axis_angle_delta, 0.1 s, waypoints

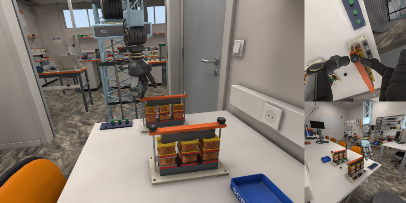R 458 135 191, -2 2 -100, -90 44 3, 28, tips 0 -27 158, 30 124 157, 0 24 160, -30 124 157. Camera 1231 133 430, -94 7 -34, 9 99 -6

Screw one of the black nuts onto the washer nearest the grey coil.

position: 0.0 0.0 0.1; rotation: -0.02 -0.02 1.00 27.0; gripper: 2.9; thumb: 0.0 -0.1 0.0; index: 0.0 0.0 0.0; middle: 0.0 0.0 0.0
